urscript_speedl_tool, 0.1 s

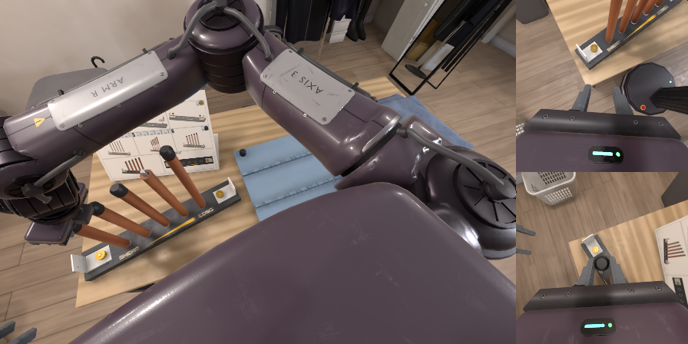R -415 442 116, -49 87 -3, -5 0 100, 27. L -479 503 -83, 11 87 49, 98 -1 -21, 41. Base. Head -33 60. Camera 693, 0 87 50, 100 0 0

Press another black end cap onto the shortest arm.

speedl(in_tool([-0.005, 0.000, 0.008, 0.04, -0.03, 0.02]), a=5) # right
rq_move(161) # right
speedl(in_tool([0.001, 0.004, -0.002, 0.00, 0.00, 0.00]), a=5) # left
rq_move(160) # left
set_base([0.000, 0.000, 0.00])
set_head([0.00, 0.00])
